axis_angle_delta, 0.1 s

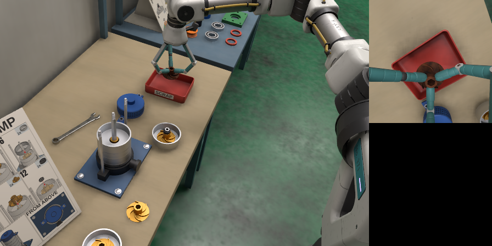R 566 -488 840, 0 0 -100, -44 90 0, 17, tips 0 -13 165, 13 8 166, -14 8 167. Base. Camera 328 430 1573, 12 -69 -71, -95 -29 12

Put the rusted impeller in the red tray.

position: 0.0 0.1 -2.7; rotation: 0.27 -0.96 -0.05 0.2; gripper: 0.2; thumb: 0.0 0.6 -0.3; index: -1.3 -0.5 -0.8; middle: 1.4 -0.6 -0.9
base: 0.0 0.0 0.0
